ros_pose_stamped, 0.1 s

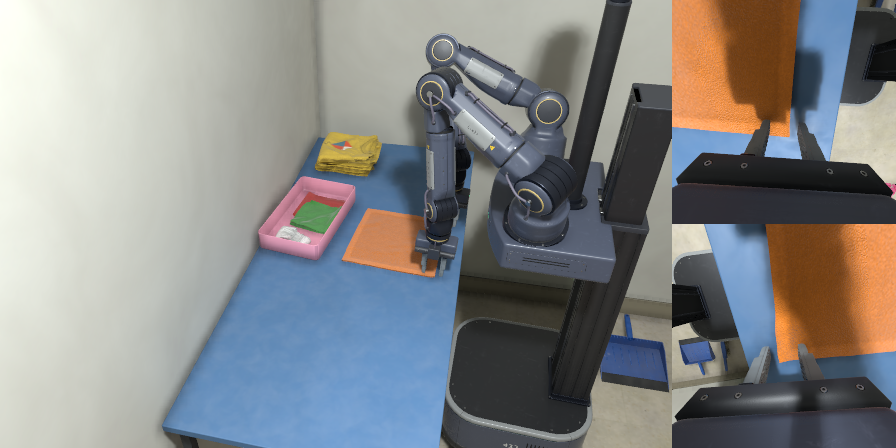R 302 -97 19, 4 2 -100, 100 -3 4, 39. L 309 144 18, 4 -2 -100, -100 4 -4, 39. Base. Camera 188 1443 1159, 24 -76 -60, -96 -28 -3
right_pose: {position: {x: 0.3016, y: -0.0968, z: 0.0187}, orientation: {x: 0.719, y: 0.695, z: 0.022, w: 0.007}}
right_gripper: {position: 0.0389}
left_pose: {position: {x: 0.3090, y: 0.1444, z: 0.0183}, orientation: {x: -0.693, y: 0.721, z: -0.023, w: 0.007}}
left_gripper: {position: 0.0390}
base: {forward: 0.0000, left: 0.0000, turn_left: 0.000}

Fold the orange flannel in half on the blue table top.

right_pose: {position: {x: 0.3025, y: -0.0970, z: 0.0172}, orientation: {x: 0.719, y: 0.695, z: 0.022, w: 0.007}}
left_pose: {position: {x: 0.3098, y: 0.1442, z: 0.0158}, orientation: {x: -0.693, y: 0.721, z: -0.022, w: 0.007}}
